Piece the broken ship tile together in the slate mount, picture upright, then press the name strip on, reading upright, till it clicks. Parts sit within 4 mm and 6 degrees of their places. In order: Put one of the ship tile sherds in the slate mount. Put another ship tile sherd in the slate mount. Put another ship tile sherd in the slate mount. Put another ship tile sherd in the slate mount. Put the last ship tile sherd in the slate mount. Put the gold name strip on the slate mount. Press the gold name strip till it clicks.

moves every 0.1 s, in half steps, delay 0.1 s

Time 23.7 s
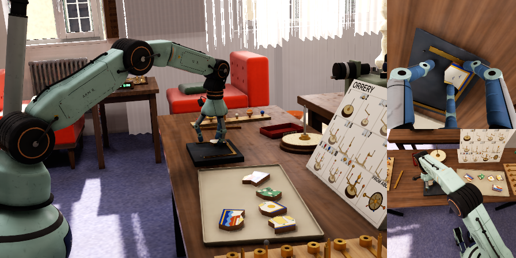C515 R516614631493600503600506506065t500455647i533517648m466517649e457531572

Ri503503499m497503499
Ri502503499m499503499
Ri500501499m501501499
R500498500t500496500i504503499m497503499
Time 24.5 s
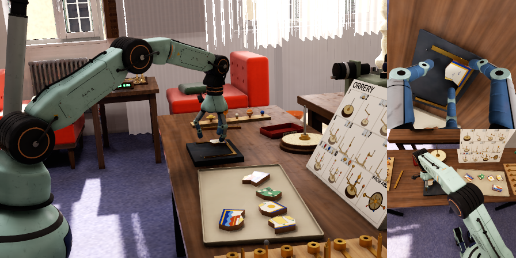C515 R516606631493600503600506506080t500452647i541524647m458524647e457529571

R505466478500498500500
R507482460500494500500
R511492441500492500500
R515498421498490500500
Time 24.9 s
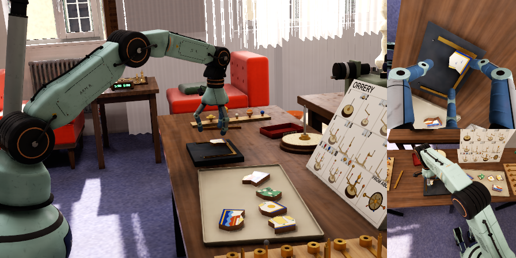C515 R517602622493600503599506510081t500452647i542524647m458524647e456522566

R520500400498488500500
R521500386498486500500
R522498378498486500500
R525498374498484500500
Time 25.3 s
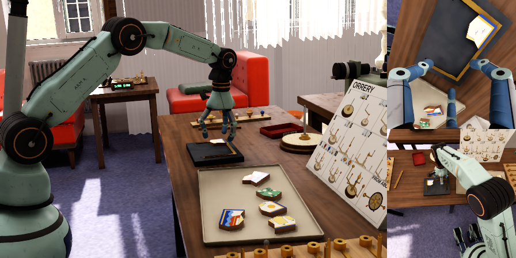C515 R522602598494600502598506520081t500452647i542524647m458524647e455513554

R525500374498484500500
R525500372498484500500
R525500374498484500500
R523500374496484500500
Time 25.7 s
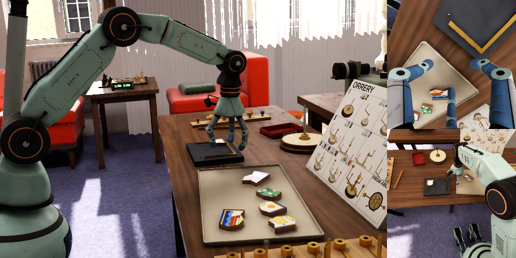C515 R528602570494600500595506532081t500452647i542524647m458524647e455507542

R523500374496484502500
R525500374498484502500
R527500374498486500500
R525500374498486500500
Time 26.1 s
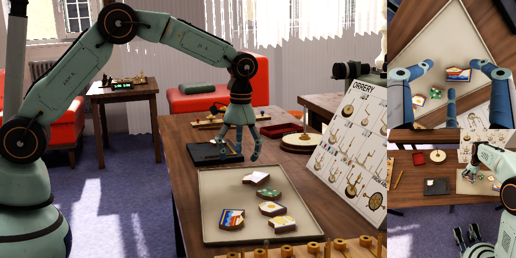C515 R533602542493600498590507543081t500452647i542524647m458524647e457506532

R525500374498484500500
R524502378496484500500
R524502376496484500500
R522502384498486500500
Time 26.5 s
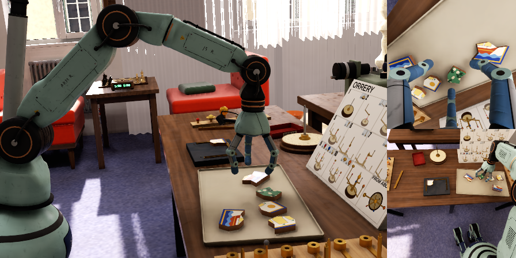C515 R539602511493600496584508554081t500452647i542524647m458524647e461509522

R520512396498488500500
R518524414498490500500
R513534439498492500500
R509540459498494500500
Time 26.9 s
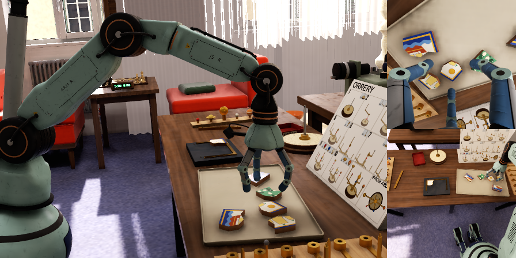C515 R542607495493600496580508560081t500452647i542524647m458524647e466515513

R505532478
R501522492
hold
hold
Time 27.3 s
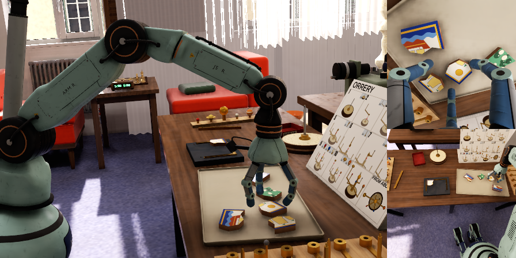C515 R542612492493600495579508561081t500452647i542524647m458524647e467517512

R500500500
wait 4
R498508500
R496516498500502500500
R498522498
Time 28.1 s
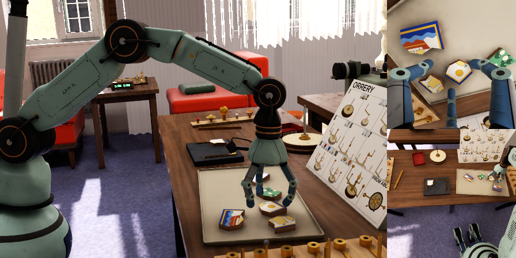C515 R542613492493600495579508561081t500452647i542524647m458524647e467517512

R498522498500502500500
R500518500
R500512500
R500506500
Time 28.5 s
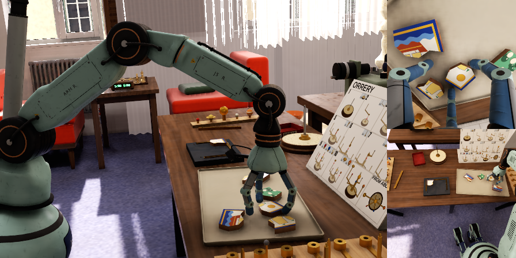C515 R542618492493600495580508560081t500452647i542524647m458524647e469519512

hold
hold
Ri491495500m509495500
hold
Ri491495500m508495500
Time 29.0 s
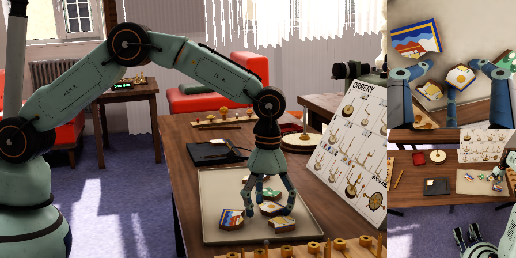C515 R542618492493600495580508560075t500452647i538522647m462522647e469519512

Ri492495500m508495500
Ri491495500m508496500
hold
Ri492498499m508499499
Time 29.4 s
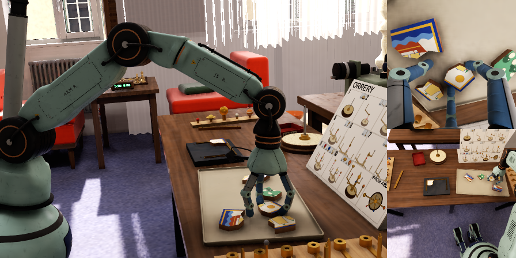C515 R542618492493600495580508560068t500452647i534518648m465518648e469519512

Ri493499499
R500502500i493500499
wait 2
R500484500
R500464500
R500448502
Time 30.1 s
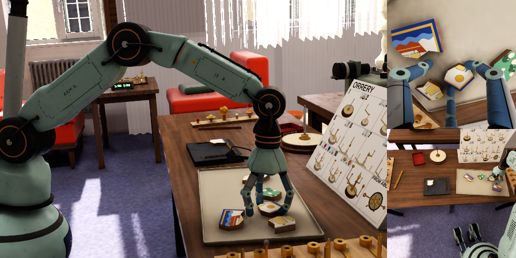C515 R542616492493600495580508560068t500452647i534518648m465518648e468517512

R497446506
R496454518500502500500
R494468536500504500500
R490482555500506500500
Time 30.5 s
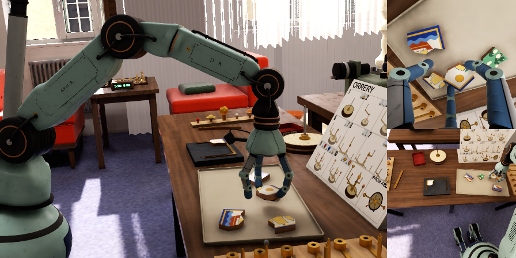C515 R541605494494600495581508559068t500452647i534518648m465518648e464513514

R486492571500508500500
R482496588500510500500
R478498602500510500500
R475498612500510500500
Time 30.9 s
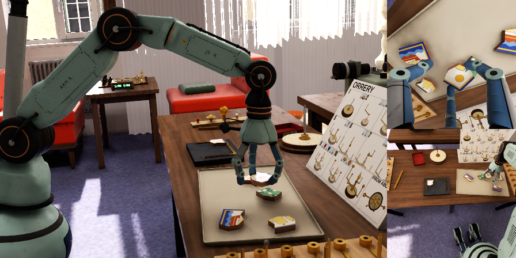C515 R538604512494600495584508553068t500452647i534518648m465518648e460508522

R475500612500512500500
R477500614500512500500
R477500614500512500500
R477500614500512500500
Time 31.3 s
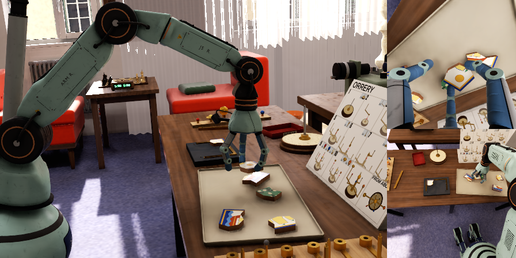C515 R532604540494600494589508545068t500452647i534518648m465518648e457506532

R475500614500512500500
R475500614502512500500
R477500614502510500500
R477498614500510500500
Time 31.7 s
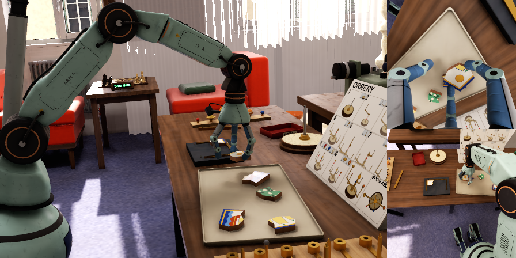C515 R526604565494600495593508537068t500452647i534518648m465518648e455507541

R477498614500512498500
R477500608500512498500
R478502606500510500500
R481504594502510500500
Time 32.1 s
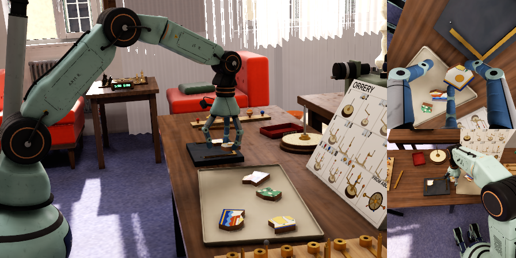C515 R521604589494600494596507529068t500452647i534518648m465518648e455511551

R485508575502508500500
R490516553502506500500
R492522537
R495518522
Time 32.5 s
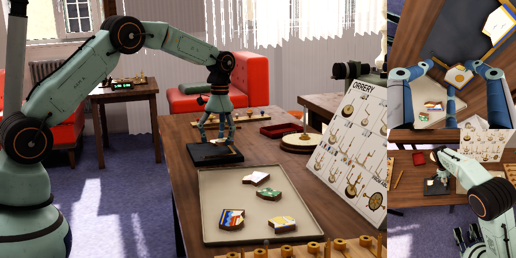C515 R519607602494600495597507524068t500452647i534518648m465518648e455515558

R499510508
R500506502
hold
hold
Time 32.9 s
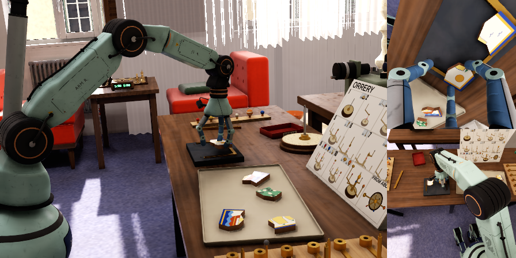C515 R518609604494600496597507524068t500452647i534518648m465518648e456516559

hold
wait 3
R500502498500502498500
R500506498
R500510498
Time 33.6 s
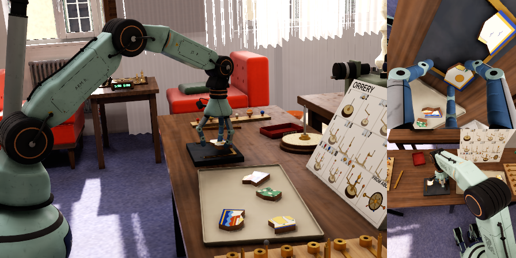C515 R519609603494600496597506523068t500452647i534518648m465518648e456516558

R502512500
R500512500
R500512500
R500510500
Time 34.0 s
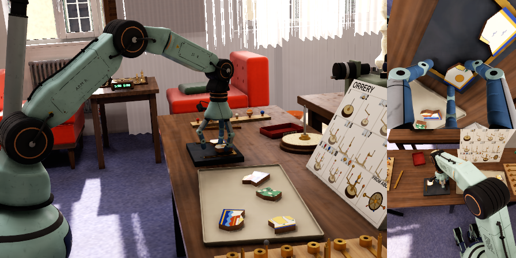C515 R519612603494600496597506523068t500452647i534518648m465518648e456517559

R500508500
R500508500
R500506500
R502504498
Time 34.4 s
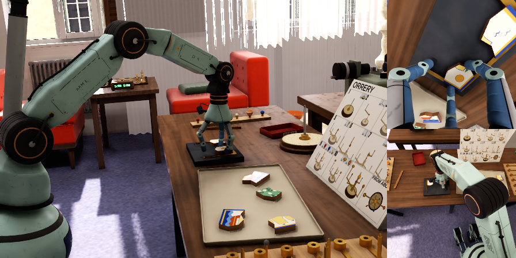C515 R519614603494600496597506523068t500452647i534518648m466518648e457518559

R502500496
R502500496
R502500496
hold
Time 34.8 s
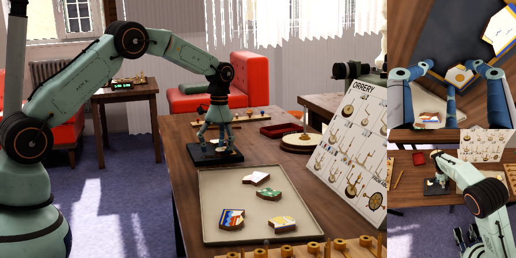C515 R519614603494600496597506524068t500452647i536518648m467518648e457518559

hold
R502498498i493500499m505499499
Ri498500500m501500500
Rt500499500i501501500m499501500
Rt500497500i502502500m497502500
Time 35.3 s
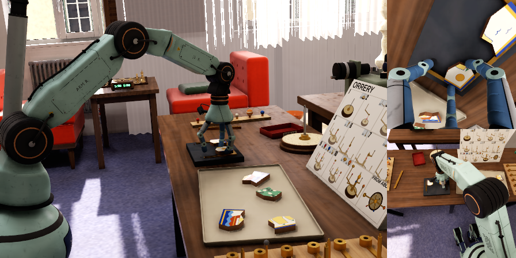C515 R519614603494600496597506524069t500452647i538518648m467518648e457518559

Rt500501500
Rt500504500m498501500
hold
hold
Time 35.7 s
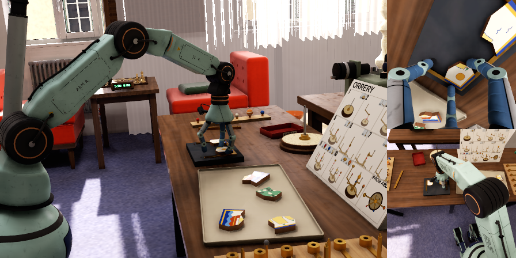C515 R519614603494600496597506523072t500453647i539519648m465519648e457518559

hold
hold
R500482500
R500464500
R500454498i503502500m496502500
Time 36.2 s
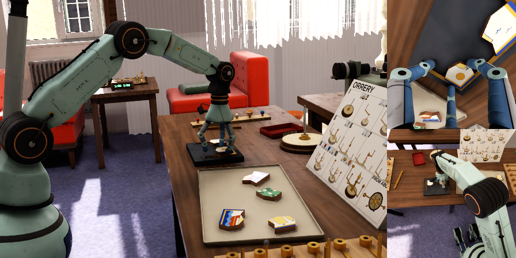C515 R519611603495600496597506523070t500455647i539520648m465519648e456516558

R501454494i502503499m495503499
R504464480i501503499m496503499
R508478465498498502500m499502499
R510492445498496502500i499501499
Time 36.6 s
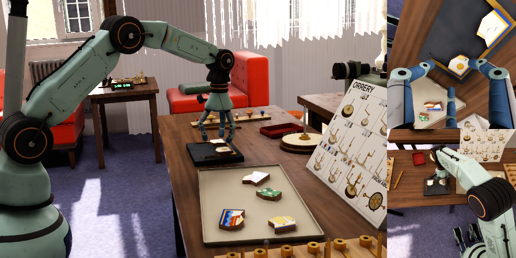C515 R520602599495600496597506524075t500455647i540522648m461522647e455513555

R515498425500496502500i499500499
R519500406500496504500
R523500392497496506500
R525500386497494506500
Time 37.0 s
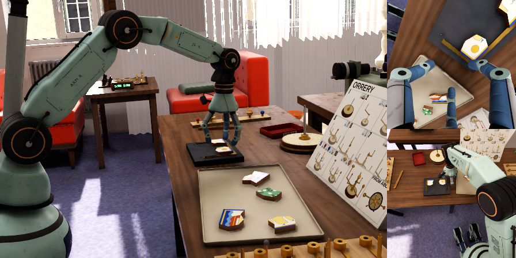C515 R524602578492600495596509527074t500455647i539522647m461523647e455509547

R526500382498494504500
R524500382498494504500
R524500382497494506500
R526500382497494506500
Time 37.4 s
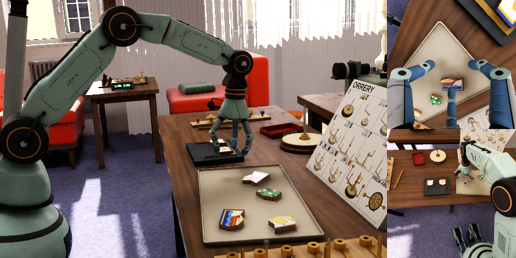C515 R529602556489599494594513531074t500455647i539522647m461523647e458508537

R526500382498494504500
R524500380498494504500
R524500380497494506500
R526502380497494506500
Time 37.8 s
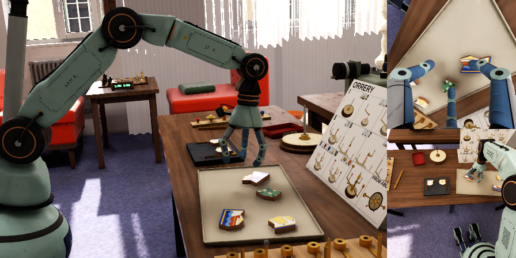C515 R535602526485598492592517536074t500455647i539522647m461523647e462511527

R526502382498496504500
R526500382498496504500
R526500382498494504500
R524502384500494504500
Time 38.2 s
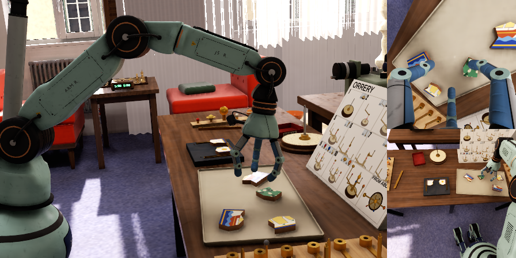C515 R540602503482598491590520538074t500455647i539522647m461523647e468518516

R523504392500494504500
R519512406498496504500
R517522421498496504500
R513532441
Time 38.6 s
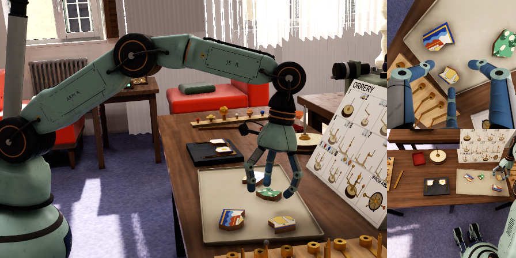C515 R544604478478597490588524542074t500455647i539522647m461523647e474530505

R509540461
R505532478498498500500
R503520492
R500510498
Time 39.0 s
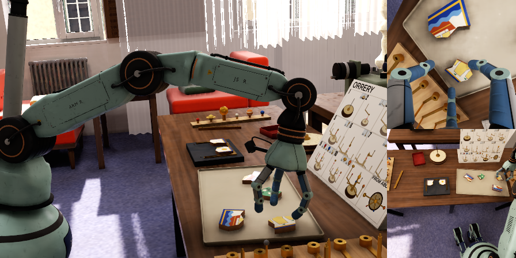C515 R546610472478597489587525543074t500455647i539522647m461523647e477535502

R500504500
hold
hold
hold
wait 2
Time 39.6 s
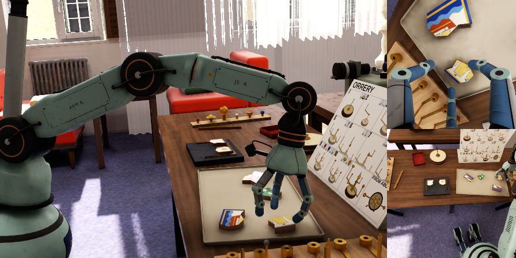C515 R546611472478597489587524543074t500455647i539522647m461523647e477535502

R498508500500502502500
R494516499
R496522500502502500500
R498520500
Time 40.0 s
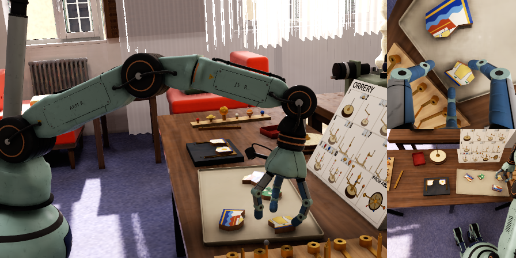C515 R545615472477597490587525542074t500455647i539522647m461523647e477536502

R500520500
R500514502
hold
R500502500
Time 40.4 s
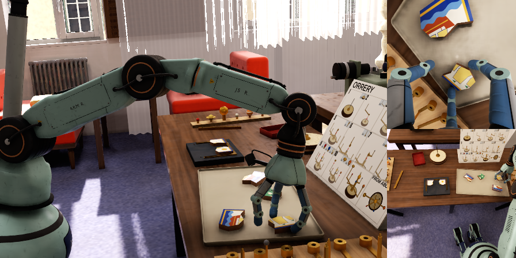C515 R545617472478597490587525542074t500455647i539522647m461523647e477537502

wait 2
Ri492496500m508495500
Ri493496501m507496501
Ri493496501m507496501
Ri493496500m507496500
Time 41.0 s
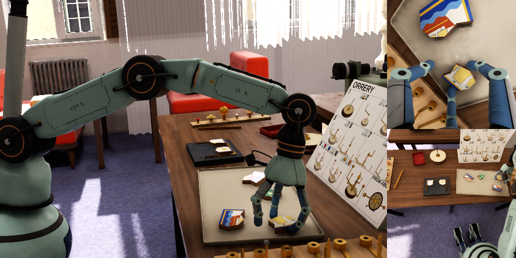C515 R545617472478597490587525542066t500455647i533519647m467519647e477537502

Ri492496500m508495500
Ri491496499m508496499
hold
Ri492499499m507499499
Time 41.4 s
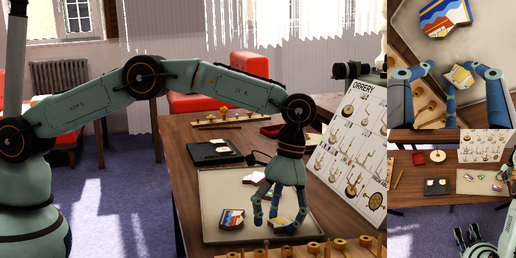C515 R545617472478597490587525542062t500455647i532516648m468516648e477537502

Ri493499499
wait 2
R500482500
R500464500
R500450502
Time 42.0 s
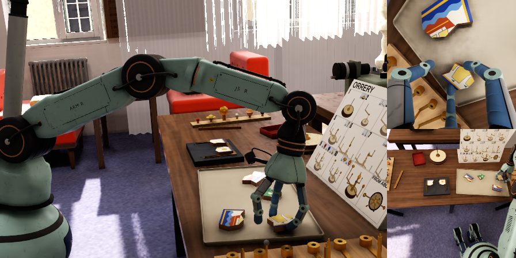C515 R545614472478597490587525542062t500455647i532516648m468516648e477536502

R499446508500498500500
R495456522500494500500
R491470539500488500500
R489482561500482498500
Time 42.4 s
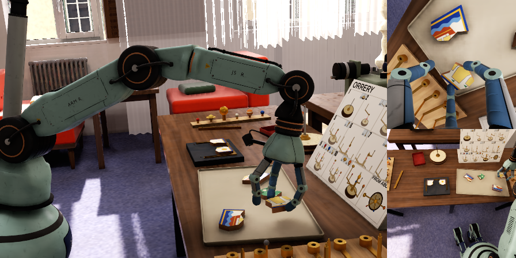C515 R544604477478597489585524546062t500455647i532516648m468516648e474529505

R487490581500476496500
R482496601500470496500
R480498617500466496500
R478498624500464496500
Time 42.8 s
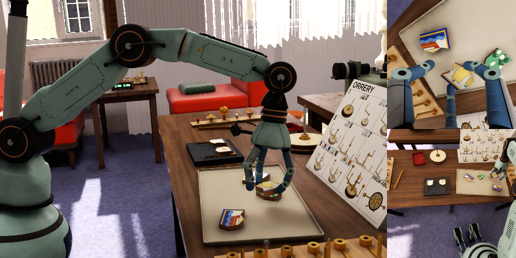C515 R540603502485598484572522566062t500455647i532516648m468516648e468517517

R477500630503462494500
R477500628502462496500
R479498628502462496500
R479498628504462496500
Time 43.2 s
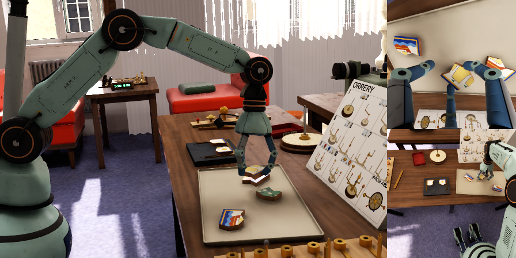C515 R536603530494598482550519584062t500455647i532516648m468516648e460509530

R477500628504462496500
R477500628504462496500
R477500628506462497500
R479500628506460497500
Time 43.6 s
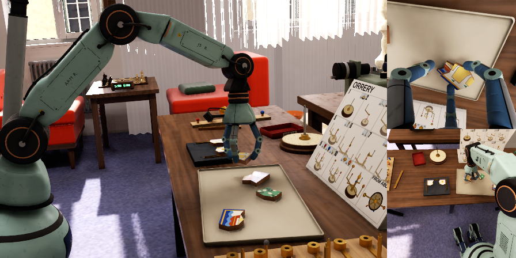C515 R531603555501599483527516595062t500455647i532516648m468516648e455507540

R479498626506462497500
R479498628506462497500
R479500628506462497500
R480502622506464499500
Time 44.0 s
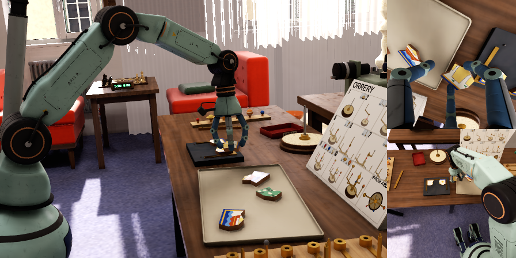C515 R527603584507599488499512599062t500455647i532516648m468516648e453508550

R480500617506464499500
R482504603504468498500
R486508583504476498500
R491514561504482498500
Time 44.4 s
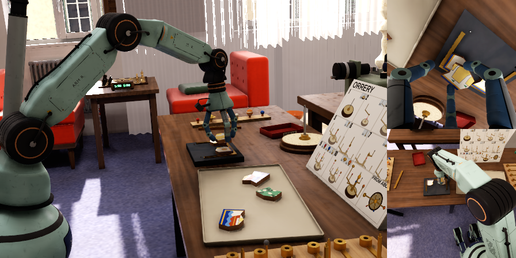C515 R523604608511599493474509596062t500455647i532516648m468516648e452513560

R493518543504486498500
R495516524502492500500
R499510508
hold
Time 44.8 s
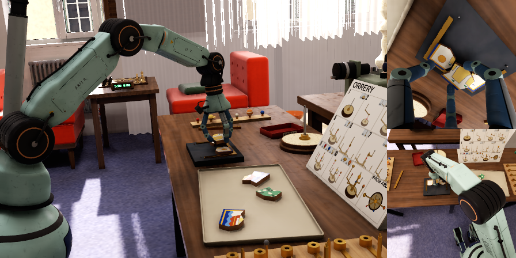C515 R522607613511599495469509595062t500455647i532516648m468516648e453516563

R500502500
R500500500
hold
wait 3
R500502500502500500500
